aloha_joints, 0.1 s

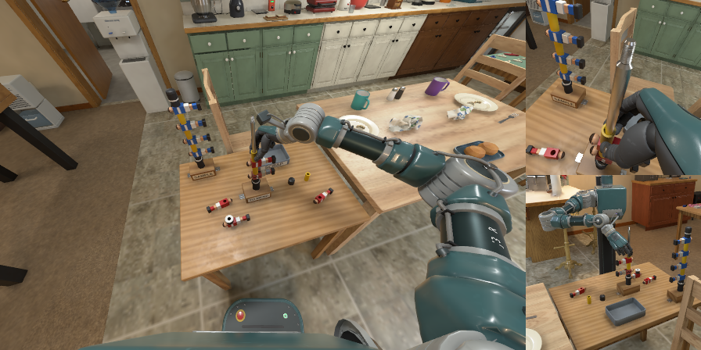R joints 76 42 -78 106 68 -53 60, 553 26 238, -15 44 -88, 96 29 -1, 17, tips 15 27 125, 24 60 125, 6 58 125, -10 40 66, -22 39 60. Torso joints 639. Base. Head 0 51. Camera 130 -3 654, 62 1 -78, 1 -100 0
[1.329, 0.727, -1.361, 1.856, 1.189, -0.918, 1.043, 0.17, 0.015, 0.027, 0.125, 0.024, 0.060, 0.125, 0.006, 0.058, 0.125, -0.010, 0.040, 0.066, -0.022, 0.039, 0.060, 0.639, 0.000, 0.000, 0.000, 0.007, 0.894]

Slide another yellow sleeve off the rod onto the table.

[1.329, 0.727, -1.361, 1.856, 1.189, -0.918, 1.042, 0.15, 0.015, 0.029, 0.124, 0.024, 0.057, 0.125, 0.006, 0.059, 0.125, -0.010, 0.040, 0.066, -0.021, 0.039, 0.059, 0.639, 0.000, 0.000, 0.000, 0.006, 0.894]
